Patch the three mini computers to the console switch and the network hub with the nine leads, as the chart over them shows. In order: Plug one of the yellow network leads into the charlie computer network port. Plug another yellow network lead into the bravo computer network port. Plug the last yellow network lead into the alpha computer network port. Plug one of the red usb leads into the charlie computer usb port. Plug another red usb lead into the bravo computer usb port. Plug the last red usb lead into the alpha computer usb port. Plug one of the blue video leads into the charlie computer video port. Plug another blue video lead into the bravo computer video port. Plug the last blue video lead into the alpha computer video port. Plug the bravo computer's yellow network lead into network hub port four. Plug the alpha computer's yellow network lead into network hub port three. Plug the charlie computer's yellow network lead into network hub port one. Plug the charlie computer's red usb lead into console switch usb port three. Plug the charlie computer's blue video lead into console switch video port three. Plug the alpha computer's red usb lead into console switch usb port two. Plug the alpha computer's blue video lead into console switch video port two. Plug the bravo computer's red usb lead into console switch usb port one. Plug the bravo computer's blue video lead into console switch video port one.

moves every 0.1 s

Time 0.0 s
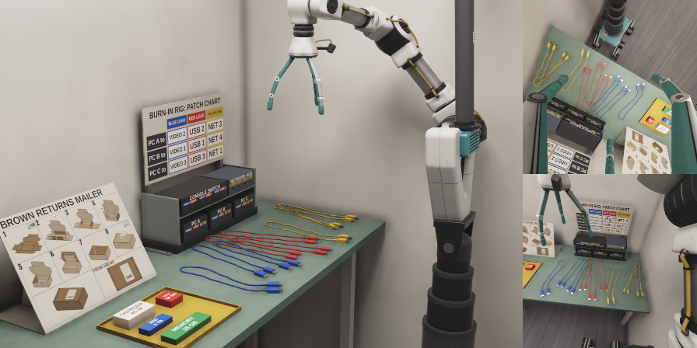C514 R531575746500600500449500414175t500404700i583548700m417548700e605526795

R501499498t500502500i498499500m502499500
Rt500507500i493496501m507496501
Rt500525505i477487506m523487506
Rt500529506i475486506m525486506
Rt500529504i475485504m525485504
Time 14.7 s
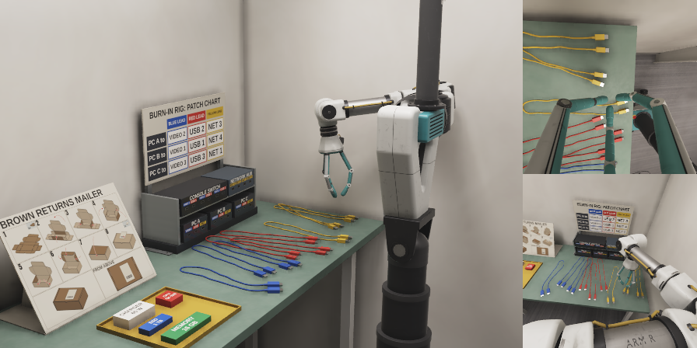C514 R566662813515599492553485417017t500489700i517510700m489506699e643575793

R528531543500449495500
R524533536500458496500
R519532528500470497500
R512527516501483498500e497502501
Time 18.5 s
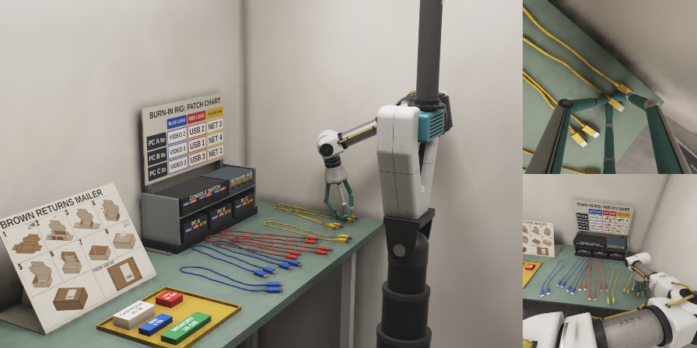C514 R576691838523597503590480461009t500490700i514506703m493503701e633582795

R499487499t500502500m503501498
R496474499500502500500t500503499m504501497
R492462498500506500500t500505498m506502496
R485455498500518500500t500507497m511502495
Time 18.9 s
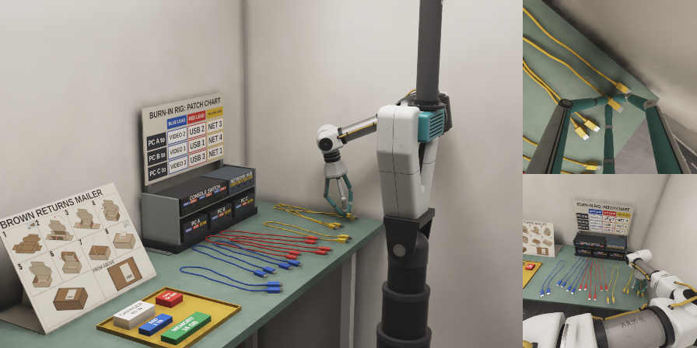C514 R575684838523597503589480459010t500490700i512506703m490503700e634580795

R479455498500530500500t500507497m515502495
R474461498500541500500t500507498m519501495
R471469498500546500500e473494504
R470476498500548500500e470495504
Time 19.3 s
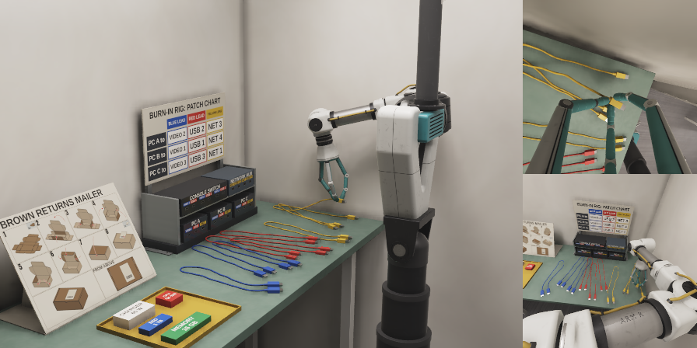C514 R567671837522597493565480426009t500493699i515506703m493506699e629578796

R469481498500547500500e469496504
R468486498501547499500e472498502
R468490497501547499500e473501502
R467492497500547500500e476501501
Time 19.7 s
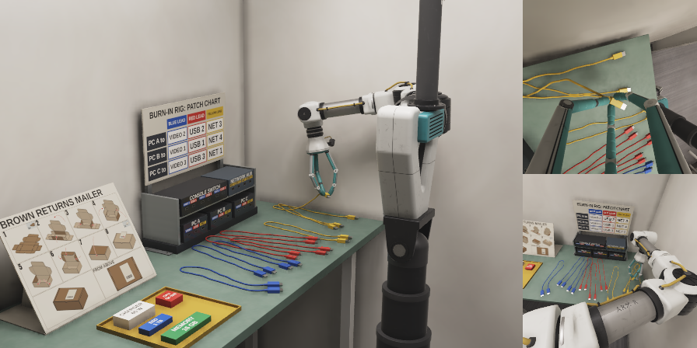C514 R555666836515597483515481403009t500493699i516506703m494507699e619576797

R466493497500547500500e478502500
R466496497500547500500e482501499
R466498497501547500500e484503500
R467500497501547500500e487503500
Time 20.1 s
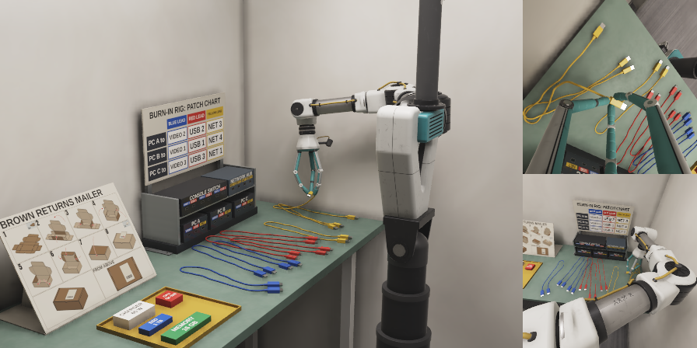C514 R542665835504597477461481410009t500493699i516506703m494507699e613577797

R467501498500548501500e489502500
R467504498500548501500
R467505499500548501500
R467507499500547500500
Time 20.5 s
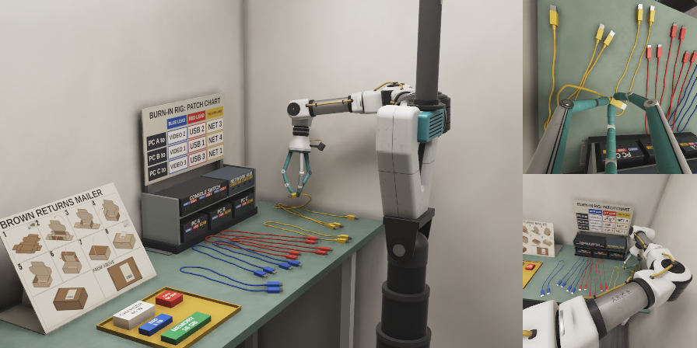C514 R530666835491597479419481445009t500493699i516506703m494507699e611577797

R468509500500547500500
R468512501500548500500e488504499
R467515503500548500500
R464518507500544501500
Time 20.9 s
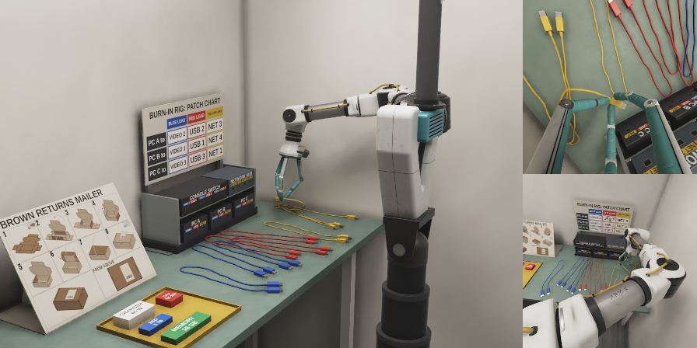C514 R518671837482597487402481497009t500493699i516506703m494507699e607578797

R463520510500537501500
R464521512501525501500
R468518513501513500500
R475511511
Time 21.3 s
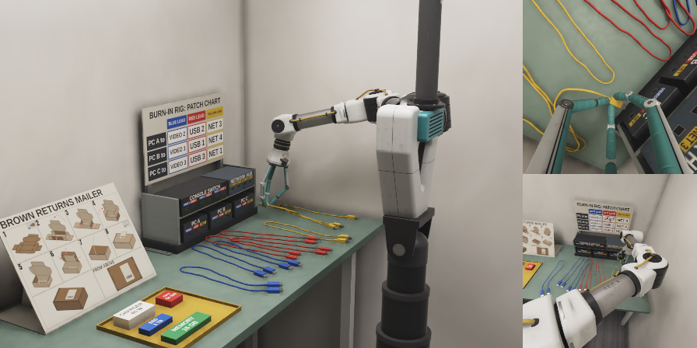C514 R505678842478597494407481531009t500493699i516506703m494507699e595583795

R483506507
R492501503
R498499500
hold
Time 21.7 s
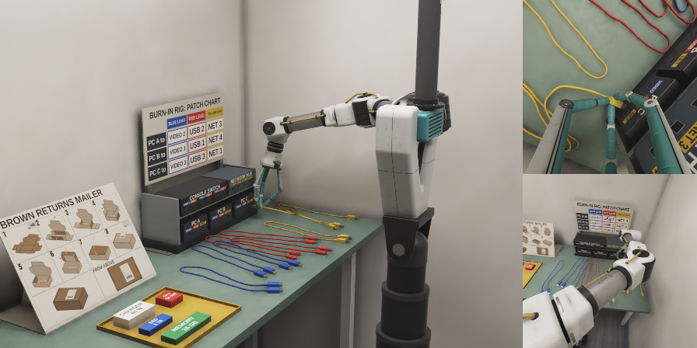C514 R500680844478597494407481531009t500493699i516506703m494507699e588585793

hold
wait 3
R502497498
hold
hold
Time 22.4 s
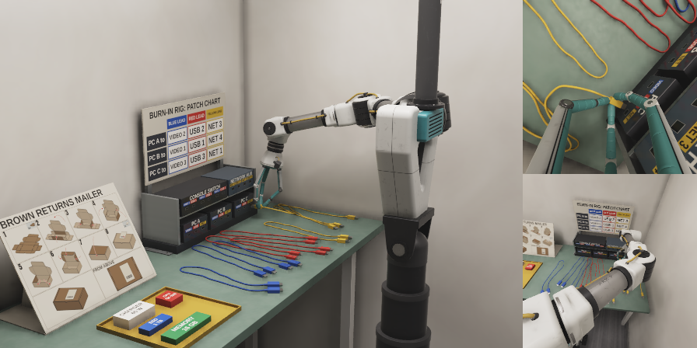C514 R501680844478597494407481531009t500493699i516506703m494507699e588585793

hold
hold
R506496495
R514494492500499500500e515494505
R528490488500495500500
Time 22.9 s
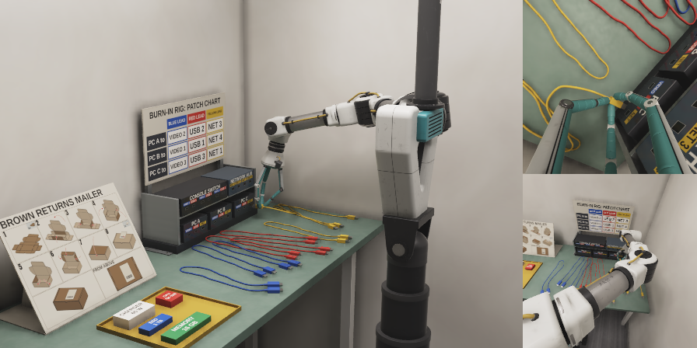C514 R502680844478597494407481531009t500493699i516506703m494507699e591584794

R538487486500488500500
R543487487500475500500
R542487490500464500500t500498501m501495500
R537490493499457500500t500497501m501492500
